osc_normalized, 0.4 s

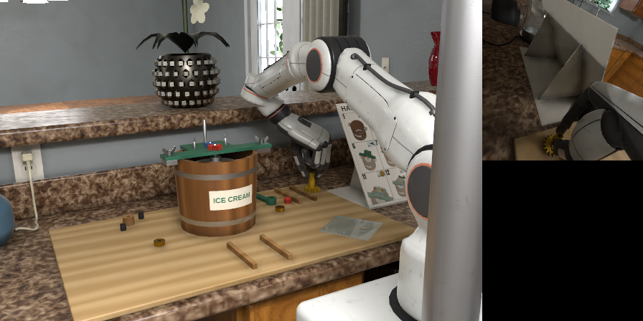R 752 -234 67, 15 -14 -98, -67 -74 0, 0, tips 21 51 176, 23 81 178, 9 62 97, -14 57 86, -30 57 78. Base. Camera -346 516 430, 88 -42 -24, -44 -90 -3

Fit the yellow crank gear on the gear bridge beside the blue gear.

[-0.001, 0.000, 0.050, 0.000, 0.000, 0.000, 1.00, 0.000, 0.000, 0.000, 0.000, 0.000, 0.000, 0.001, 0.002, -0.030, -0.005, 0.004, -0.023, -0.006, 0.006, -0.019, 0.000, 0.000, 0.000]
